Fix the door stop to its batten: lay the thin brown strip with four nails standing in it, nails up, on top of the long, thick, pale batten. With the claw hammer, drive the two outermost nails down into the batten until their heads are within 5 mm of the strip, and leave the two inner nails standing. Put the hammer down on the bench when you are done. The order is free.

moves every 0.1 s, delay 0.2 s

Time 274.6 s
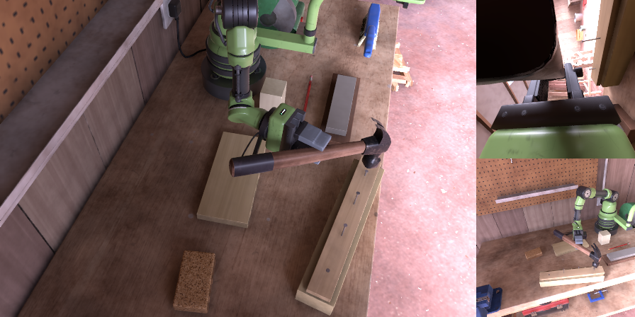C552 R544652384584501446501600503031

R498454501504499483500
R499480501502499493500
R502543499496500515500
R502521500498500506500
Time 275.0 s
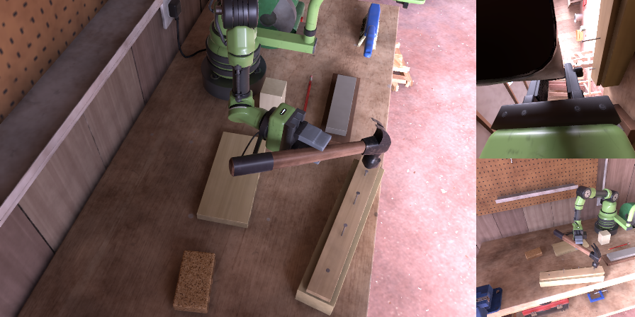C552 R545654384584503446498600502031

R497454501504500482500
R498480501502500493500
R502543500496501515500
R502521500498500507500
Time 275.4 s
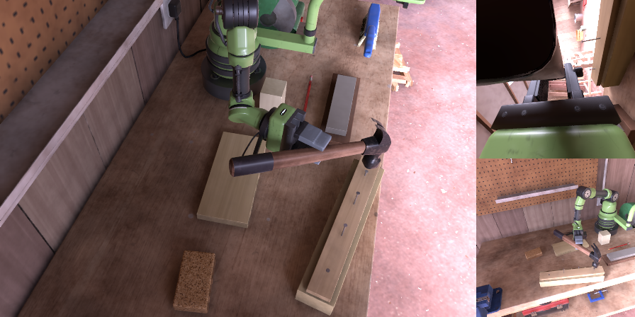C552 R545655384584503446498600502031

R498455501504499483500
R499480501502499493500
R502543500496500515500
R502521501498500506500
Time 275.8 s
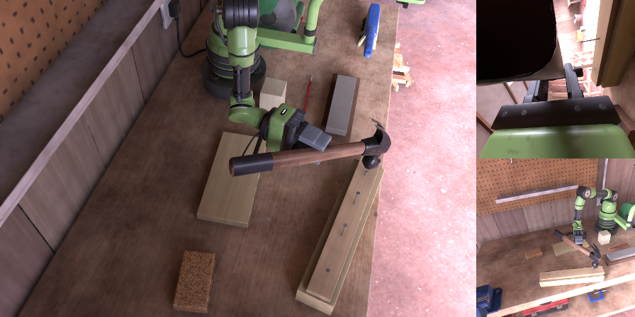C552 R545652384584501446501600503031

R496443501505500478500
R494415502508499470500
R495435500
R498473500502499490500
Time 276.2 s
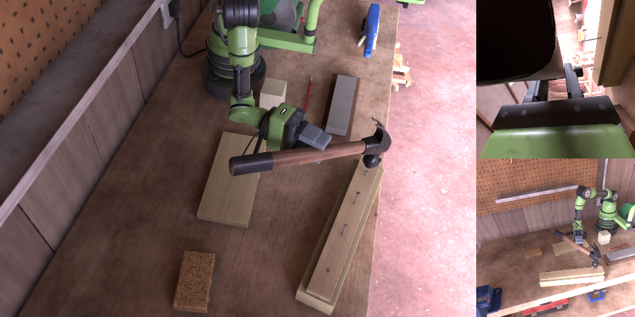C552 R544648384584496446508600505031

hold
R500496500500500497500
hold
hold
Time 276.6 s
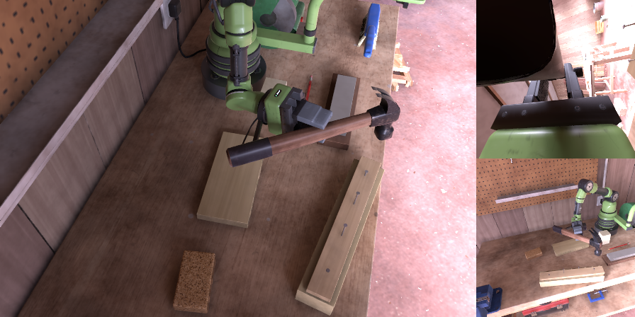C552 R544641384584491446515599507031

hold
R505564498494500522500
R508609499490500537500
R504553501495499517500
R498466504503498486500
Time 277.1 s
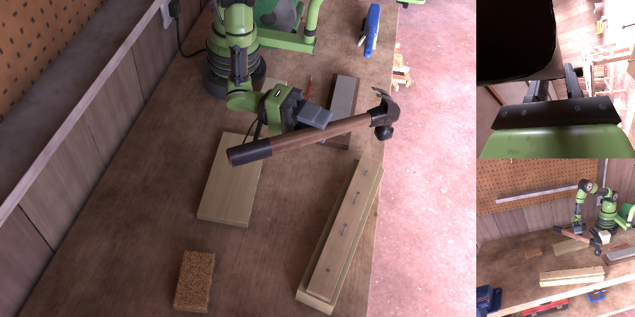C552 R545656383584504446497600502031

R498482502502499494500
R502544500496501515500
R502521500498500506500
R498455502504499482500
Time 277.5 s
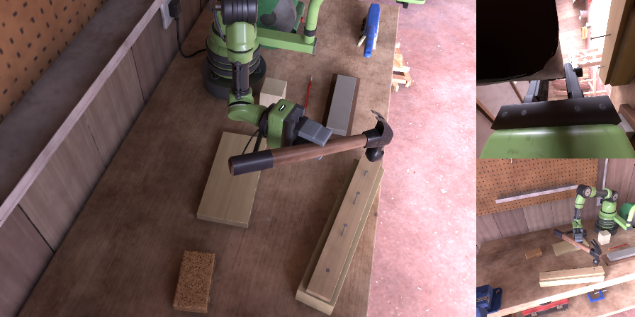C552 R545655384585503447498600502031

R499480501502499494500
R502543499496501515500
R502521500498500506500
R497455502504499482500
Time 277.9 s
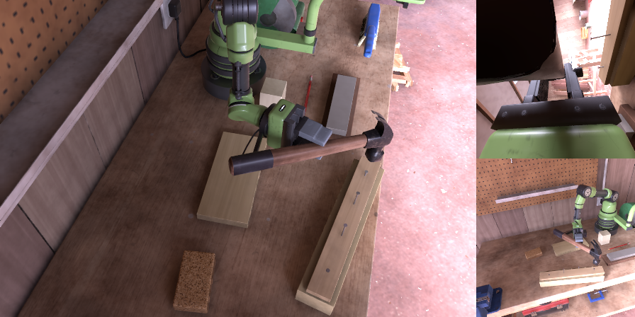C552 R545659384584506446493600501031

R498480502502500493500
R502543500496501515500
R502521500498500507500
R498455501504499483500
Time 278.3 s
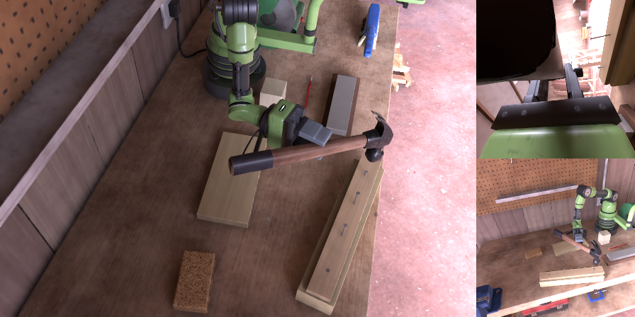C552 R545655384584502446499600502031

R499480501502500493500
R502543499496501515500
R502521500498500506500
R497455501504499482500
